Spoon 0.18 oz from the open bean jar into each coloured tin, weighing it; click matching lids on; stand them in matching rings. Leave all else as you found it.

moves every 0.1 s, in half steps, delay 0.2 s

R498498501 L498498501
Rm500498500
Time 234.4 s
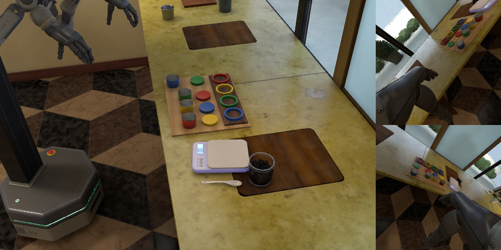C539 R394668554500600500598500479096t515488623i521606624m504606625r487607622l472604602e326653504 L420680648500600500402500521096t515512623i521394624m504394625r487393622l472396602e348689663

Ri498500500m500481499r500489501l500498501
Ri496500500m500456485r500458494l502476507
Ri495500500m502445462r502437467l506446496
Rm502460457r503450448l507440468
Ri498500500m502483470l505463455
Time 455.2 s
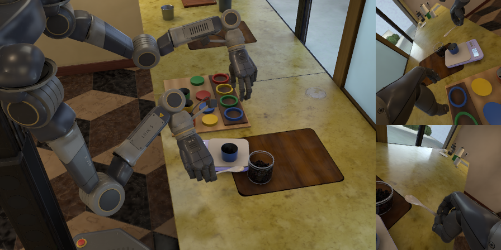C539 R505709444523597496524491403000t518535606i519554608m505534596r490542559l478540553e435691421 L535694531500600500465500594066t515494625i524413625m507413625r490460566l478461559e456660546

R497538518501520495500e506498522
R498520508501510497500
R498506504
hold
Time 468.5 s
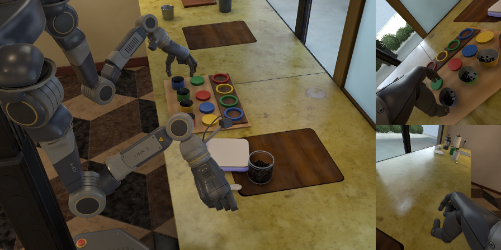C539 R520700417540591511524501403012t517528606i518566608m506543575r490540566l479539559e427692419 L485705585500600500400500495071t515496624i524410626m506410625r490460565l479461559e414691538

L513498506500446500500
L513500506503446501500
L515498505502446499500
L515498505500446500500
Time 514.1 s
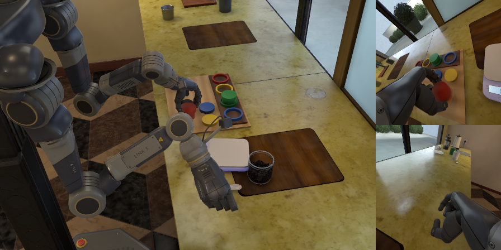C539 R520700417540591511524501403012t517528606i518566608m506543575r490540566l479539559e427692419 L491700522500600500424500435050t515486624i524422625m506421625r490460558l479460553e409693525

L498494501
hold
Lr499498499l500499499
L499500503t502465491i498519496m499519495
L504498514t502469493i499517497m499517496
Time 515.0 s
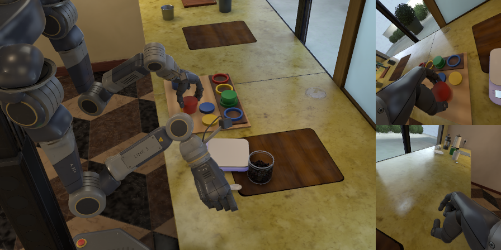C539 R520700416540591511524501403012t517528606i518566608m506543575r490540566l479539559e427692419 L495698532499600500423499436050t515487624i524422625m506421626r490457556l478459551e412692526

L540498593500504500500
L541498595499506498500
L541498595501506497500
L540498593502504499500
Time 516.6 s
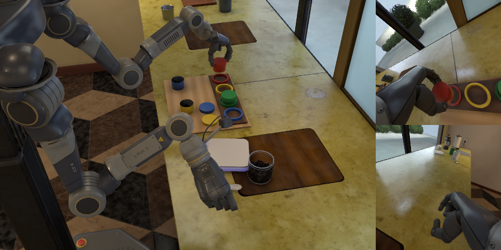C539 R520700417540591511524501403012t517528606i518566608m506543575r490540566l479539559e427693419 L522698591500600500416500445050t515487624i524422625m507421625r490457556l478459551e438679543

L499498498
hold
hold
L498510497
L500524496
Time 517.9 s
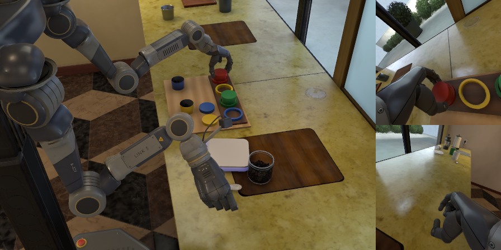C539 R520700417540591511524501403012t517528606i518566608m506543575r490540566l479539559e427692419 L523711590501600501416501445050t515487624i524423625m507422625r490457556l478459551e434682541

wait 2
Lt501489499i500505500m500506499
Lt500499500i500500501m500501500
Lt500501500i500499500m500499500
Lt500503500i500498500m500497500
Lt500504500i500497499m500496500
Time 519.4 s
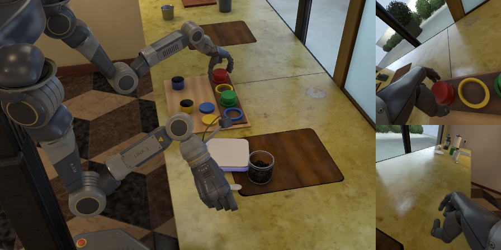C539 R520700417540591511524501403012t517528606i518566608m506543575r490540566l479539559e427692419 L523712590500600501416501445072t515497624i524410625m507410625r490460562l479461557e434683541

L496470493r500500502l500500502
L490460476500496500500r500500502
L482458450500486500500r500500502
L474468422500472500500
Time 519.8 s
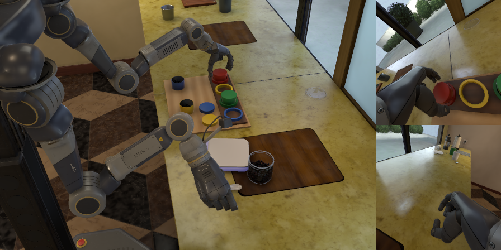C539 R520700417540591511524501403012t517528606i518566608m506543575r490540566l479539559e427692419 L522706588501600501417501444072t515497624i524410625m507410625r490460565l478461559e434682540

L466482401500458500500
L462492390498450501500
L461498385498446501500
L464506393498450501500
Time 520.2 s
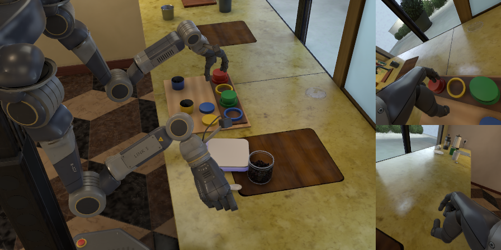C539 R520700417540591511524501403012t517528606i518566608m506543575r490540566l479539559e427693419 L514701564501600501441501420072t515497624i524410625m507410625r490460566l478461559e430686531

L468516407498460501500
L476530428498472501500
L485544455
L489544478
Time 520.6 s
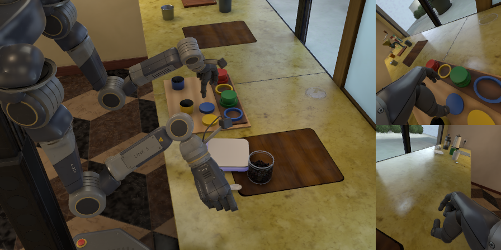C539 R520700416540591511524501403012t517528606i518566608m506543575r490540566l479539559e427692419 L509706546501600500464500407072t515497624i524410625m507410625r490460566l478461559e427688524

L494534494500498500500
L499520498
hold
L497500499
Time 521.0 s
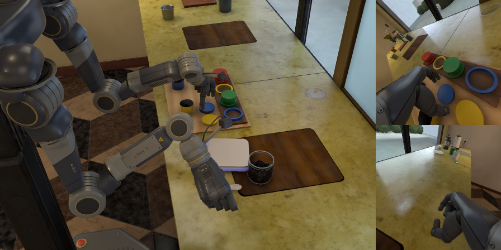C539 R520700417540591511524501403012t517528606i518566608m506543575r490540566l479539559e427692419 L508713544500600500465500406072t515497624i524410625m507410625r490460566l478461559e424689523

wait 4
L499498503
hold
hold
hold
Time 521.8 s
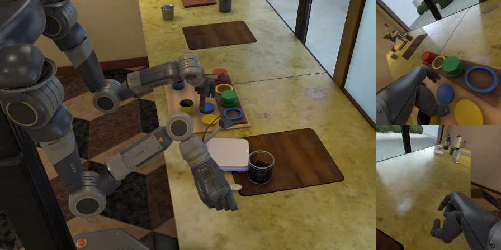C539 R520700417540591511524501403012t517528606i518566608m506543575r490540566l479539559e427692419 L508713545500600500465500406072t515497624i524410625m507410625r490460566l478461559e424689523

L497506502
L497514499
L497524499
L497528499500502500500
L498522501
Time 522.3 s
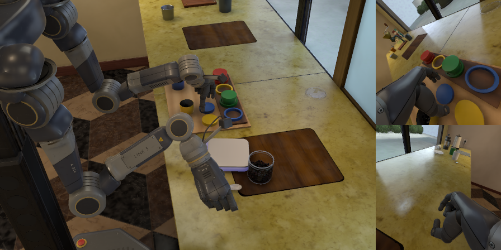C539 R520700417540591511524501403012t517528606i518566608m506543575r490540566l479539559e427692419 L508715545500600500465500406072t515497624i524410625m507410625r490460566l478461559e423689524

L498514501
hold
hold
Lt500495500i500505500m500504500
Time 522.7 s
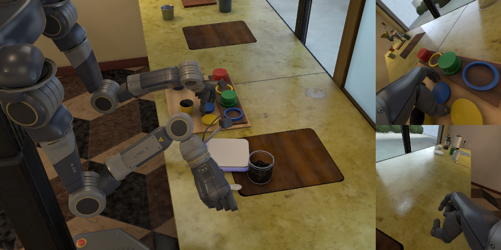C539 R520700417540591511524501403012t517528606i518566608m506543575r490540566l479539559e427692419 L508719545501600501464501407072t515497624i524410625m507410625r490460566l478461559e422690524

Li500506500m500505500
Lt500495500i500506500
Lt500494500i500506500m500505500
Li500505500m500505500
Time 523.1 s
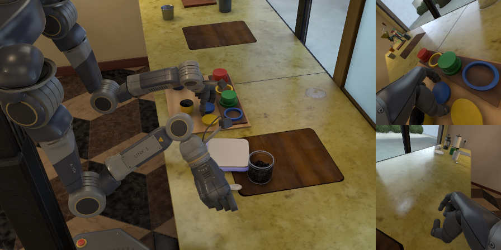C539 R520700417540591511524501403012t517528606i518566608m506543575r490540566l479539559e427692419 L508719545501600501464501407066t515495624i524417625m507411625r490460566l478461559e422690524

Lt500494500i500505500
Li500505500m500505500
Lt500494500i500505500
Li500505500m500505500
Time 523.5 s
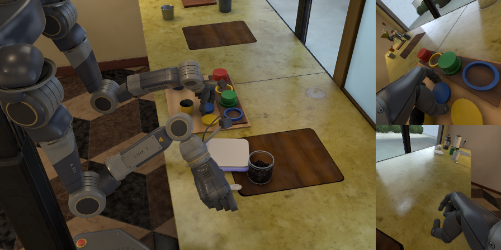C539 R520700416540591511524501403012t517528606i518566608m506543575r490540566l479539559e427692419 L508719545501600500464501407059t515492624i524422625m507414625r490460566l478461559e422690524

Lt500499500i499500500
Lm499505500
Lm500505500
hold
Lm500505500
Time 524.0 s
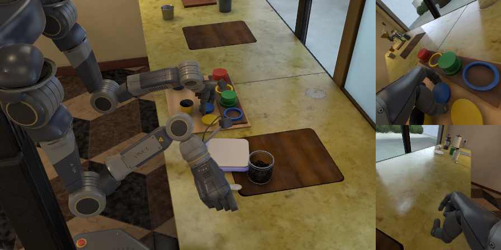C539 R520700417540591511524501403012t517528606i518566608m506543575r490540566l479539559e427692419 L508719545501600501464501407056t515492624i523422625m507419625r490460566l478461559e422690524

Lm500505500
hold
Lm500505500
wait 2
Lm499505500
Lt500493500i500502500m499503499r500500499
Lt501488500i500505500m499505499r500500497l501500498
L496502498t501483499i500508499m500507498
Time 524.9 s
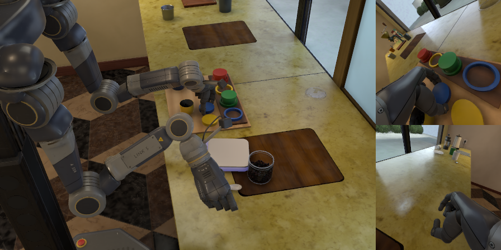C539 R520700417540591511524501403012t517528606i518566608m506543575r490540566l479539559e427692419 L508719545501600501464501407054t515491624i523422625m506421625r490460566l478461559e422690524

L497496499r500500497l501500497
L498486501i499509499m500508499r500500497
L498464501r500500497l500500498
L494446506r500500497l500500498
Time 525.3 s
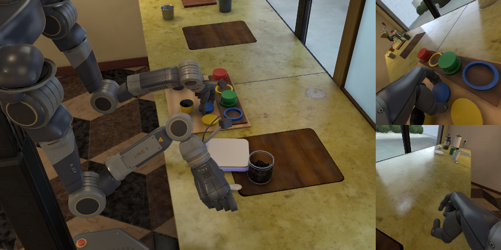C539 R520700417540591511524501403012t517528606i518566608m506543575r490540566l479539559e427693419 L508717545500600500464500407052t515489624i524423625m506422625r490460562l479461556e422690524

L486440520500502500500
L474446539500506500500t501484498r500499497l500499498
L460462566500512500500
L449476587500518500500
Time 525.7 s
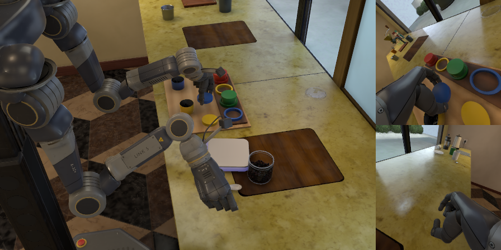C539 R520700416540591511524501403012t517528606i518566608m506543575r490540566l479539559e427692419 L505706549500600500462500408051t515489624i523423626m506422625r490460559l479460554e424689525

L443484595500524500500r499499498l500499498
L441488596500526500500
L441490596501526502500
L443490595501526502500r500498499l500499499
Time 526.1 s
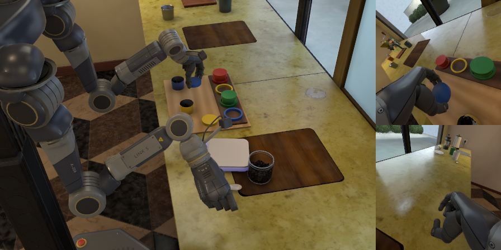C539 R520700417540591511524501403012t517528606i518566608m506543575r490540566l479539559e427692419 L494702569500600500447500415051t515489624i523423626m506422625r490459556l478459551e415692528

L446490589502522499500
L453492577502516499500
L466496556500510500500
L479498531
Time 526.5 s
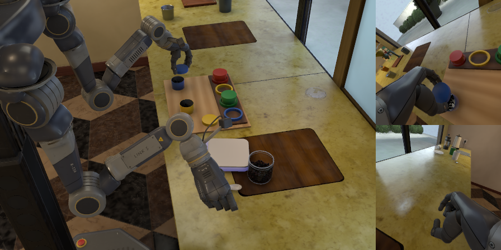C539 R520700417540591511524501403012t517528606i518566608m506543575r490540566l479539559e427692419 L481700591500600500433500426051t515489624i523423626m506422625r490457556l478458551e413692531

L491500512
hold
L497498499
hold
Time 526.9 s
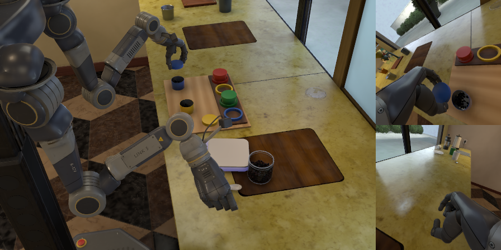C539 R520700417540591511524501403012t517528606i518566608m506543575r490540566l479539559e427692419 L480700594500600500433500426051t515489624i523423626m506422625r490457556l478458551e413692532

hold
Lt500484498
hold
L498500497
L498500497500502500500
L499498498
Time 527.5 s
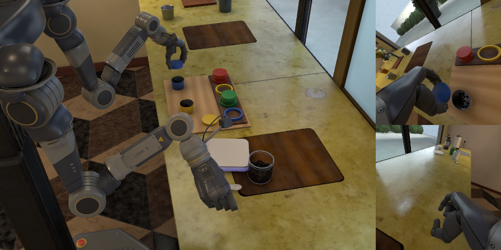C539 R520700417540591511524501403012t517528606i518566608m506543575r490540566l479539559e427692419 L479700593500600500433500426051t514489624i523423626m506422625r490457556l478458551e413692532

hold
hold
L498502489
L501508478
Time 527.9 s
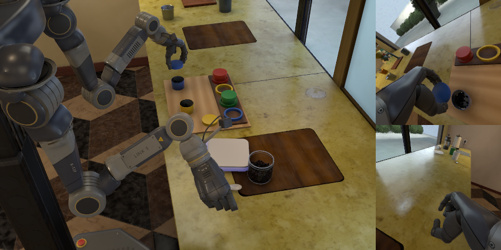C539 R520700417540591511524501403012t517528606i518566608m506543575r490540566l479539559e427692419 L480700593500600500432500427051t514489624i523423626m506422625r490457556l478458551e413692532

L503514466
L503520458
L502526464
L500530477
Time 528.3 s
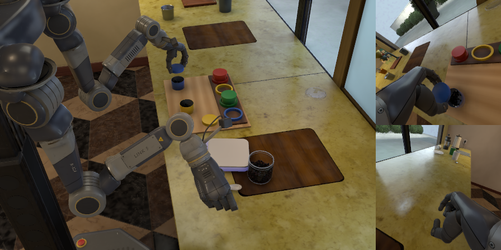C539 R520700417540591511524501403012t517528606i518566608m506543575r490540566l479539559e427692419 L480703587500600500432500427051t514489624i523423626m506422625r490457556l478458551e409693529

L500530488501500502500
L500526496
L499520498
L497518499
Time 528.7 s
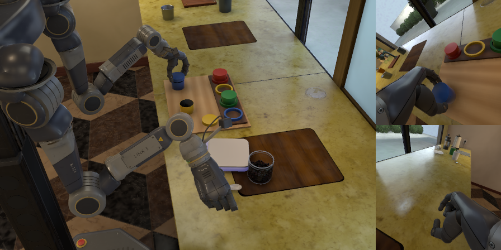C539 R520700417540591511524501403012t517528606i518566608m506543575r490540566l479539559e427692419 L481710583499600501432500427051t514489624i523423626m506422625r490457556l478458551e404694527

L498512501
L498506501
hold
hold
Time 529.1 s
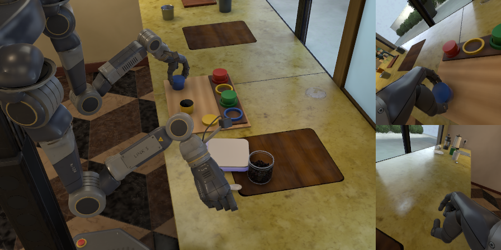C539 R520700416540591511524501403012t517528606i518566608m506543575r490540566l479539559e427692419 L481712584500600501432500427051t514489624i523424626m506423625r490457556l478458551e403694527

Lt501488499i499506499m501505499
Lt500496500i500502500m500502500
Lt500501500i500499500m500499500
Lt500502500i500497500m500498500
Lt500503500i500496500m500496500
Lt500504500i500496500m500496500
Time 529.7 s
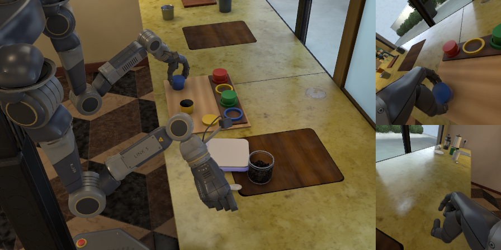C539 R520700417540591511524501403012t517528606i518566608m506543575r490540566l479539559e427692419 L481713584499600501432500427055t514492624i524422626m506421625r490457556l478458551e403694527

Lt501502500i500494500m500494500r500502504l501502503
Lt501499500i500495500m500496500l500501503
Lr500502507l501502506
L497494499t500498500r500500504l500501504
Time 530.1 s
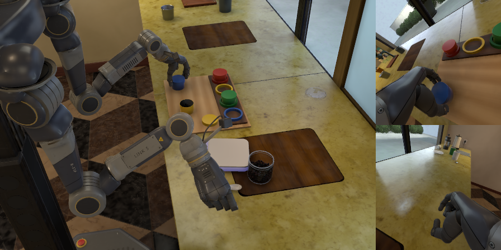C539 R520700417540591511524501403012t517528606i518566608m506543575r490540566l479539559e427692419 L481713584499600501432500427064t515494624i524415626m506415625r490459559l478459553e403694527

L496490498r500500502
L496482498r500500502l500500502
L496474498
L496478498r500500502
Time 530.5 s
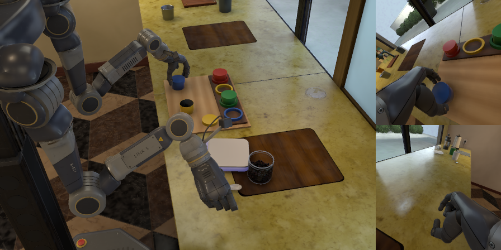C539 R520700417540591511524501403012t517528606i518566608m506543575r490540566l479539559e427692419 L480711583499600501432500427063t515492624i524415626m506415625r490459563l478460557e403694527

L496486498r500500502l501500501
L497492499
hold
Ll500501501
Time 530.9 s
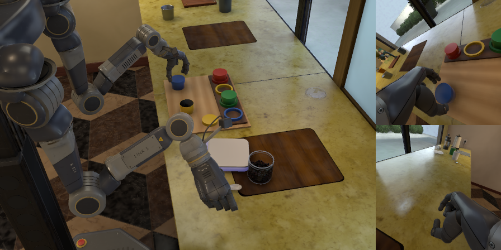C539 R520700417540591511524501403012t517528606i518566608m506543575r490540566l479539559e427692419 L480707583499600501432500427063t515492624i524415626m506415625r490459565l479460559e405694528

hold
Lt500495500i500504500m500504500
Lt500487500i500512500m500512500
Lm500512500
Lt500489500i500512500m500512500
Lt500491500i500513500m500512500
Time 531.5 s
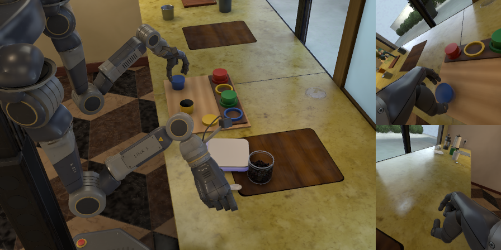C539 R520700417540591511524501403012t517528606i518566608m506543575r490540566l479539559e427692419 L480707583499600501432500427047t515484624i524423626m506423625r490459566l479461560e405694528

Lt500491500i500512500m500511500
Lt500491500i500506500m500506500
Lt500498499i500503499m500502499
Lt501488496i499508497m500508497r500500498l500499498
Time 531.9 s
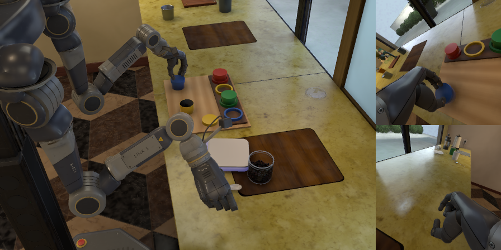C539 R520700417540591511524501403012t517528606i518566608m506543575r490540566l479539559e427692419 L480707583499600501432500427021t515473624i524437626m506437626r490459566l479461560e405694528

Lt500499500i500501500m500501500r500501500l500499500
Lt501491498i499504499m500504499r500500499l500500499
Lt502483494i499508497m499507496r500500497l501500498
Lt500502501i500499500m500499500r500500501l501500501
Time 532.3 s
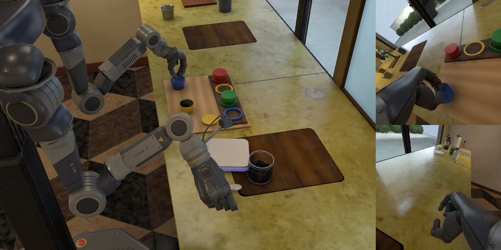C539 R520700417540591511524501403012t517528606i518566608m506543575r490540566l479539559e427692419 L480707583499600501432500427009t515465623i523442625m506441624r490460565l478461559e405694528

L497500499t500498500i500501500m500501500r499500500l501500500
L497504499t499510504i501494502m501494503r500500502l500500502
L497510499m500496502r500500501
L497514499
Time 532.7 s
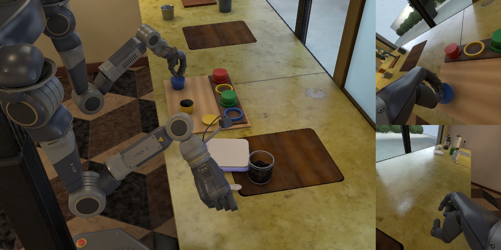C539 R520700417540591511524501403012t517528606i518566608m506543575r490540566l479539559e427692419 L480708583499600501432500427003t516461622i523444624m506443624r490460565l479461559e404694528

L499516498
L497524499t500503501i500498501
L498532501
L498538501t500504501
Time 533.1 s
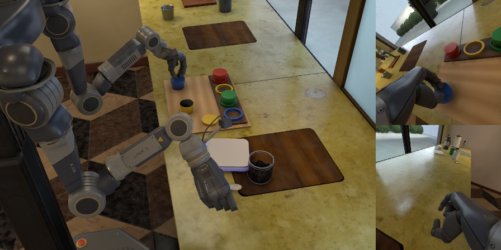C539 R520700416540591511524501403012t517528606i518566608m506543575r490540566l479539559e427692419 L480709583500600501432501427010t515465624i524441625m506440625r490460566l479461560e403694527

L497544499
L498548501i501497501
L497550502498500504500t501504502m501499501
Li501496501
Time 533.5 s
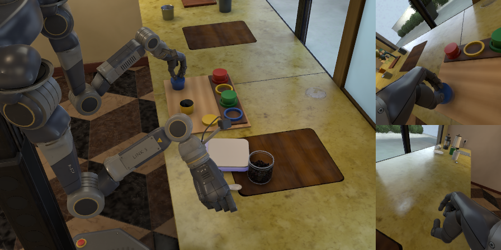C539 R519700416540591511524501403012t517528606i518566608m506543575r490540566l479539559e427692419 L480709583502600502432502427010t514466623i523441625m506440625r490460566l479461560e403694527

L498542501t501505502m501498501
L498532501t501505502i501496501
L498516501t501506502i501496501
L498500501t502506502i501495501m500498501
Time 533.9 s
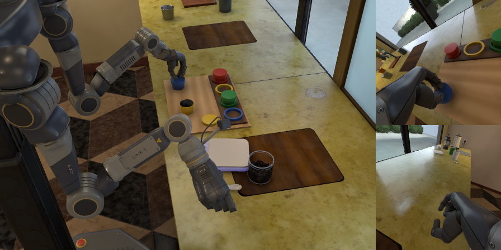C539 R519700416540591511524501403012t517528606i518566608m506543575r490540566l479539559e427692419 L480709583501600501432502427010t515465624i523441625m507440625r490460566l479461560e403694527

L497492499t502507502
L496488498
L496488498t500502501i500502500m499501500
Lt499497499
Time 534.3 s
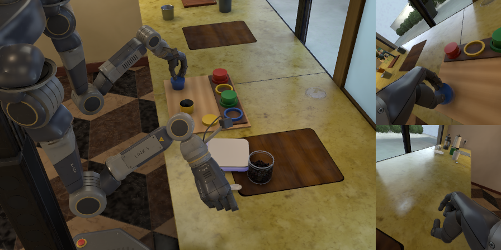C539 R520700417540591511524501403012t517528606i518566608m506543575r490540566l479539559e427693419 L480708583499600500432500427019t516471625i524436626m507438626r490460566l479461560e404694528

L497498499t499496499
Li499501500
hold
hold
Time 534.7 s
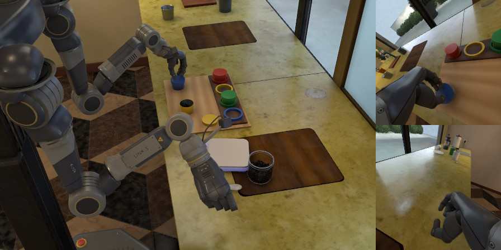C539 R520700417540591511524501403012t517528606i518566608m506543575r490540566l479539559e427692419 L480707583500600501432500427015t516468625i524438626m506439626r490460566l479461560e404694528

Lt499507500i500493500m500492500
Lt499515500i500484500m500484500
Lt500523500i500477500m500477500
Lt500520499i500480499m500480499
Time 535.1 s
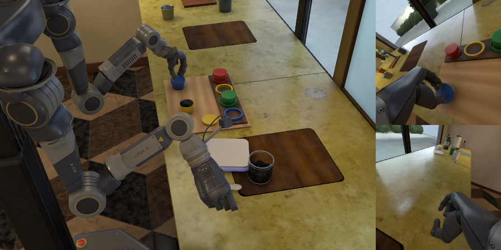C539 R520700417540591511524501403012t517528606i518566608m506543575r490540566l479539559e427692419 L480707583500600501432500427028t515475625i524431626m506431626r490460566l479461560e404694528

Lm500488499
hold
Li500499500
hold
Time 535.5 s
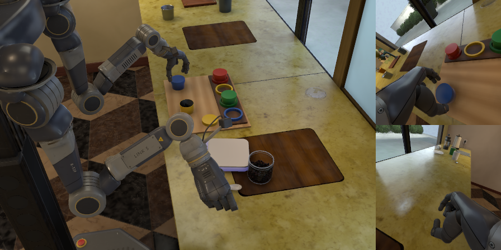C539 R520700417540591511524501403012t517528606i518566608m506543575r490540566l479539559e427692419 L480707583500600501432500427067t515494624i524412625m506412625r490460566l479461560e404694528

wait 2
L497502499
L497506499
L499512498
L500518500
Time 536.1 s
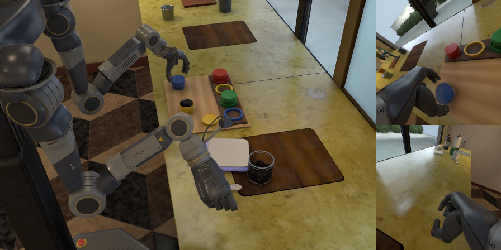C539 R520700417540591511524501403012t517528606i518566608m506543575r490540566l479539559e427692419 L480708583500600501432500427068t515495624i524412625m506411625r490460566l479461560e404694527

L498518501499500498500
L498514501
L498508501
hold
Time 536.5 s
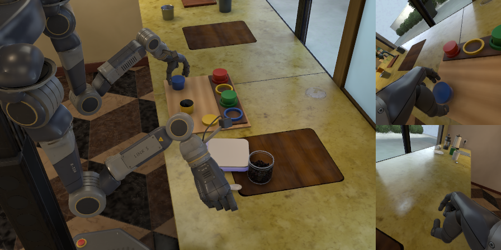C539 R520700417540591511524501403012t517528606i518566608m506543575r490540566l479539559e427692419 L480712583500600500432500427068t515495624i524412625m506411625r490460566l479461560e402694527

L497500499
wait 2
Lt500493500i500506500m500505500
hold
Li500505500m500505500
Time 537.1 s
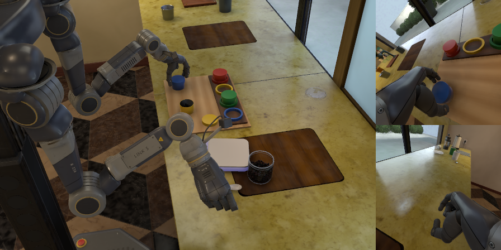C539 R520700417540591511524501403012t517528606i518566608m506543575r490540566l479539559e427692419 L480712583500600500432500427066t515493624i524413625m506412625r490460566l479461560e402694527

Lt500495500i500505500m500505500
Li500505500m500505500
Lt500501500i500501500m500505500
Lt501494500i500503500m500502500
